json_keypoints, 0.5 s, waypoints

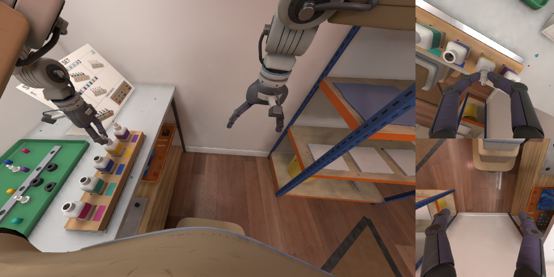R 397 -100 1067, 0 0 -100, 0 100 0, 126, tips 0 -74 146, 0 74 147. L 364 416 981, -1 -3 -100, 84 55 -3, 9, tips 0 12 146, 0 -14 146. Base. Camera 96 9 1377, 61 7 -79, 11 -99 0
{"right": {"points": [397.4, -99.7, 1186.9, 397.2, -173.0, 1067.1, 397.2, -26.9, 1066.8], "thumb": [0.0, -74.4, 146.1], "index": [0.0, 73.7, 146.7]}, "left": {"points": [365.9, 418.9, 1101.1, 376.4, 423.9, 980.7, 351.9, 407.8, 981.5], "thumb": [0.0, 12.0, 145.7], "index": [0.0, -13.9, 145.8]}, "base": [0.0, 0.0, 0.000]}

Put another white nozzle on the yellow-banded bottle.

{"right": {"points": [397.5, -99.7, 1186.8, 397.4, -172.9, 1067.0, 397.4, -26.8, 1066.7], "index": [0.0, 73.6, 146.8]}, "left": {"points": [366.6, 418.8, 1101.0, 380.5, 426.1, 980.6, 348.9, 405.4, 981.6], "thumb": [0.0, 17.5, 145.7], "index": [0.0, -16.5, 145.8]}, "base": [-0.1, 0.1, 0.000]}
